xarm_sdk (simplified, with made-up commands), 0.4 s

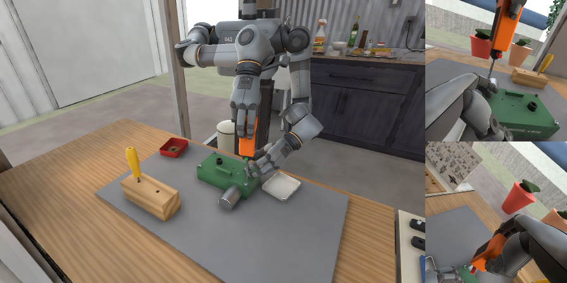R 643 186 266, -1 0 -100, 99 11 -1, 36, tips 17 20 124, 26 72 125, 6 72 125, -14 43 56. L 551 179 85, 8 -79 -61, -100 -9 -1, 80, tips 17 1 124, 28 -95 125, 6 -95 124, -13 -40 66. Camera 1143 325 548, -76 -38 -53, -42 91 -4
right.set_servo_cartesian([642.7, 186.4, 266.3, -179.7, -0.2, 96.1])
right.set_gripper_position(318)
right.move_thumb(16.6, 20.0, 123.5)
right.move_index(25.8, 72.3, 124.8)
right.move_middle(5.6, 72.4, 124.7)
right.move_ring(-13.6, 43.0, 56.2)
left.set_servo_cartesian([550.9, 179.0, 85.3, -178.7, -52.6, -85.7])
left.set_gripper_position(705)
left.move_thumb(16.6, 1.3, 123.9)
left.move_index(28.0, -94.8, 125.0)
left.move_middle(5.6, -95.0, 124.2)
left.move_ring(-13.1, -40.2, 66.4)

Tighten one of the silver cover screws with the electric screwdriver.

right.set_servo_cartesian([642.9, 187.2, 253.4, -179.7, -0.3, 96.1])
right.set_gripper_position(185)
right.move_thumb(19.9, 51.1, 114.5)
right.move_index(24.9, 56.0, 120.8)
right.move_middle(5.6, 57.1, 119.4)
right.move_ring(-13.5, 43.0, 56.1)
left.set_servo_cartesian([550.6, 180.0, 82.7, -180.0, -52.5, -84.6])
left.set_gripper_position(704)
left.move_thumb(16.8, 1.2, 123.9)
left.move_index(27.9, -94.4, 125.5)
left.move_middle(5.6, -96.0, 125.2)
left.move_ring(-13.0, -40.4, 66.2)
